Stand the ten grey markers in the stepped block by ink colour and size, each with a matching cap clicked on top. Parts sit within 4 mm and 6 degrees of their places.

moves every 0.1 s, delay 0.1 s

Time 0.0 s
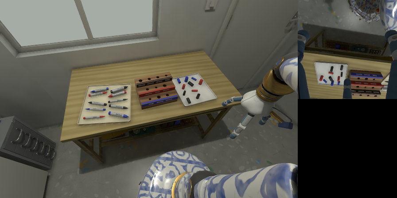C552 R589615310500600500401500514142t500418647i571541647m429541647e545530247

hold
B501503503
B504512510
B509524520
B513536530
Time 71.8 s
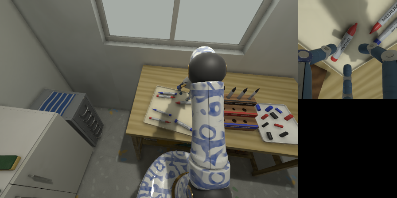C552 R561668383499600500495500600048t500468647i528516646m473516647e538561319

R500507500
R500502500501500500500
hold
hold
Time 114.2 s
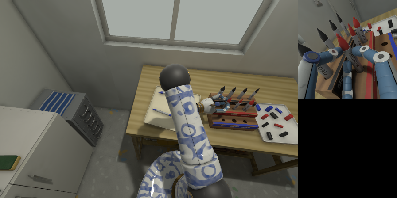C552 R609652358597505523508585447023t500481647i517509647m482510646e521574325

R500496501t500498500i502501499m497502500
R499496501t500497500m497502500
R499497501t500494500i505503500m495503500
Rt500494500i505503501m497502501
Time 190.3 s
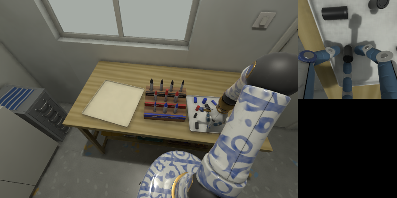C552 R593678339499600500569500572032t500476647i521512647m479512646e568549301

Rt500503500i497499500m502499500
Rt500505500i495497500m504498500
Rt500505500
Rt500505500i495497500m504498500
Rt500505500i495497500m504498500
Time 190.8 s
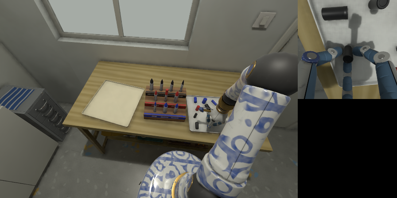C552 R593678339499600500569500572022t500481647i516509647m483510646e567549301

Rt500505500i495497500m504497500
Rt500505500i495497500m504497500
Rt500502499i497498498m502499499
Rt500505497i493496495m507496496
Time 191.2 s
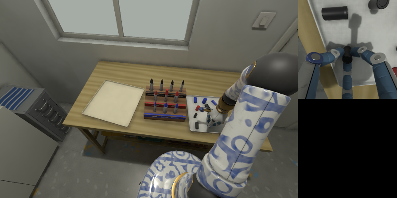C552 R593678339499600500569500572016t500485647i513508648m485509647e567549301

Rt500509495i488493492m511494493
Rt500510495i487493493m512493493
hold
hold
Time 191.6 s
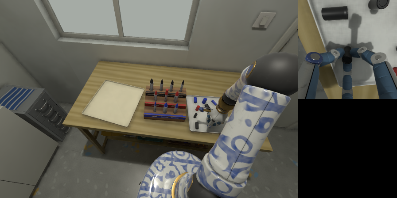C552 R593678339499600500569500572014t500485646i512507646m486508646e567549301

hold
R500494500
R500487500
R499476500
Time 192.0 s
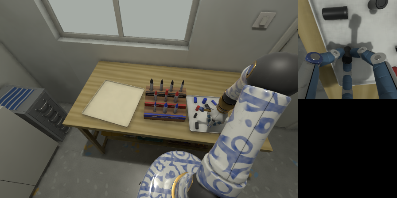C552 R593676339499600500569500572014t500485646i512507646m486508646e567547299

R496466502
R488458508
R479455513
R471457518
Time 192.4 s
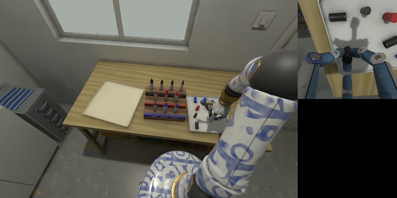C552 R588660342500600500569500572014t500485646i512507646m486508646e560541292

R466460522i489492493m512494494
R464463523
R462463524
R462462524500500500500
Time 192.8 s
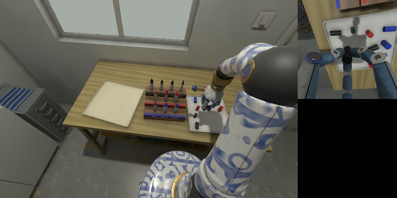C552 R574643352500600500569500572014t500485646i513507646m486508646e552537287

R462462524
R462463524
R463465523
R460468525
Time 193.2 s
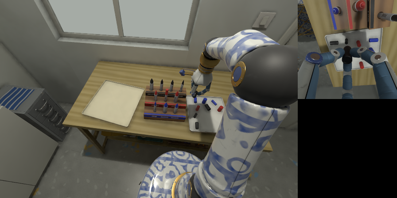C552 R558628362500600500570500572014t500485646i513507646m486508646e547536287

R458474527
R456484529
R454493530
R453498529
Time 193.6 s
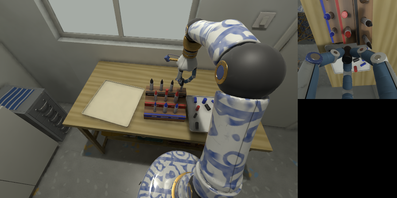C552 R538620375500600500570500572014t500485646i513507646m486508646e542540295

R453500529
R458503526
R465505523
R477505515t500510495i489494494m511493494
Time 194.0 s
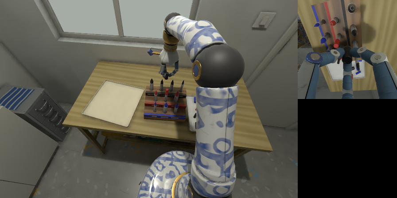C552 R523621385500600500570500572014t500485646i513507646m486508646e535548306

R487504508
R496502503
hold
R500500500
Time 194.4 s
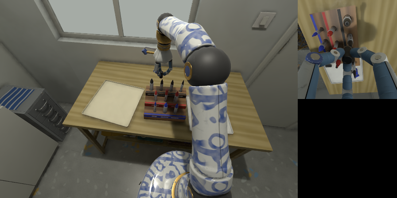C552 R519622387500600500570500572014t500485646i512507646m486508646e534550308

hold
R500500500
R503503501
R505506502
R506508503
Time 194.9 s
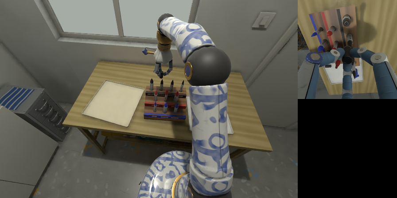C552 R520623388500600500570500572014t500485646i512507646m486508646e534550308

R505509503
R503511501501500499500
R502512500
R500511500
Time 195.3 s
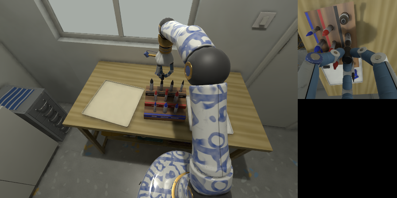C552 R522628388501600501569499572014t500485646i512507646m486508646e534551309

R500512500
R500510501
R500508500
R500507500
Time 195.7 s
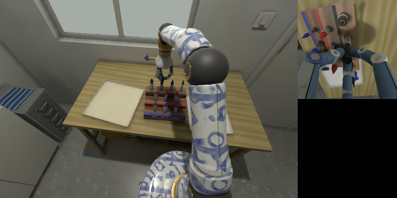C552 R522632389501600501569499572014t500485646i512507646m486508646e534552310

R500507500
R500507500
R500507500
hold
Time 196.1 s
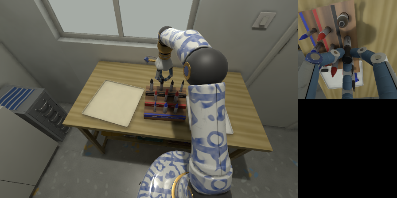C552 R522635389501600501569499572014t500485646i512507646m486508646e534552310

hold
hold
R500502500t500514493i484489491m517491491
R500504500i483489490m518491490
Rt500515492
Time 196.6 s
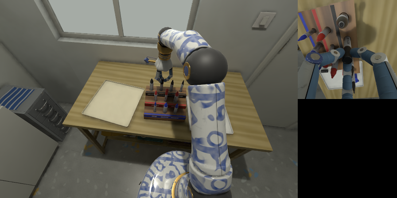C552 R522636389501600501569499572013t500486646i512507646m486508646e534552311

Ri483489489
hold
hold
R500500500
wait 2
Rt500514493m517489489
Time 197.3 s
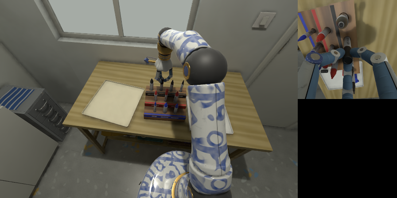C552 R522636389501600501569499572013t500486646i512507646m487509646e534552311

R500500500
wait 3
Rt500510495i487492493m513493493
R500501500t500503498i496498498m504498498
R501502499t500499500i501500500m499500500
Rt500499500i501501500m499501500
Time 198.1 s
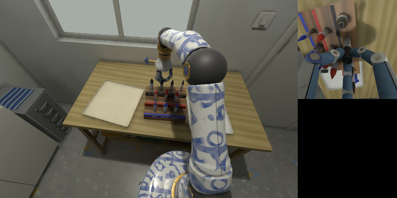C552 R522636389501600501569499572015t500485646i513508647m486509646e534552311

Rt500498500i501501500m499501500
Rt500498500i502501500m498501500
Rt500495500i505503500m495502500
Rt500495500i505503500m495502500
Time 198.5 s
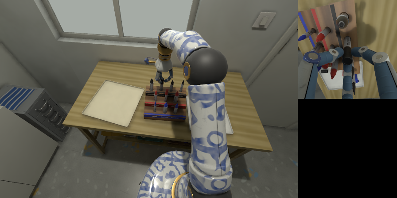C552 R522636388501600501569499572021t500482646i516509647m483510646e534552311

Rm498501500
hold
hold
R500499500m500500501
R500498500
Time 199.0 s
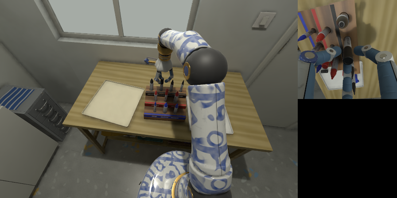C552 R522636388501600501569499572028t500478646i520511647m481511646e534552311

R500497500
R500497500
hold
hold
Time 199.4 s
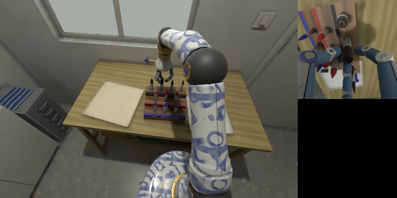C552 R522635389501600501569499572028t500478646i520511647m481511647e534552310

R500499500
R500496500
R500491500
R500485500
R501480499
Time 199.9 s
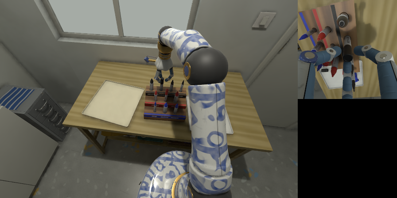C552 R522633389501600501569499572028t500478646i520511647m481511647e534552310

R505475497
R510471493
R519471488
R527474483t500499500i499499499m501499499
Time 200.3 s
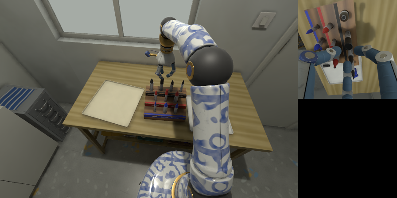C552 R525622387501600502569498572028t500478646i520511647m481511647e536548305

R533488480499500500500t500500501i499500500m500500499
R536504478
R536520478
R535529478m500500501
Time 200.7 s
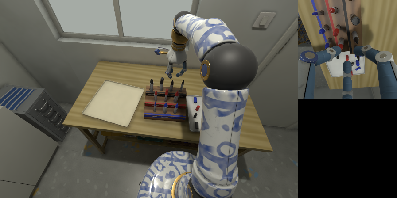C552 R538620378500600501569499572028t500478647i519511647m481511646e542542297

R534535479
R533537480
R532538480
R532537479
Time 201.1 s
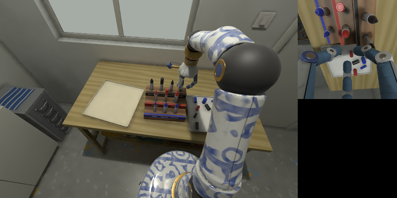C552 R552635369500600501569499572028t500478647i519511647m481511647e546540294

R533537479
R533538480500500500500
R531538481
R530539481
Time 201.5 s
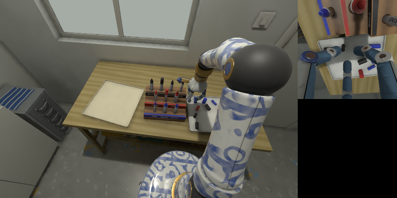C552 R567653359500600500569500572028t500478647i519511647m481511647e551542296

R524535485500500500500
R516530490
R508521495
R503513498
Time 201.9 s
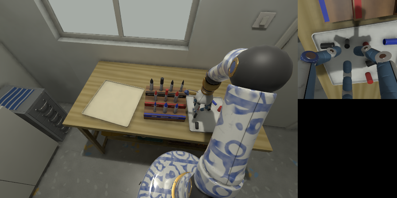C552 R574665355500600500569500572028t500478647i519511647m481511647e556545300

R500505499
hold
R500500500
hold
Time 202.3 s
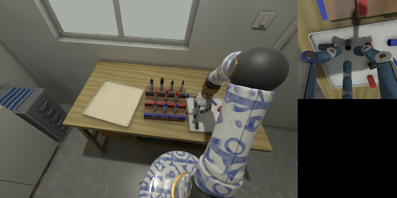C552 R574667354500600500569500572028t500478647i519511647m481511647e556546301

R500501500
R500508500
R501515500
R501519500
R501519500
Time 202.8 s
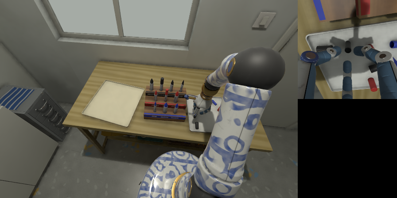C552 R575672354500600500569500572028t500478647i519511647m481511647e557548304

R500517500
R500514500
R500508500
hold
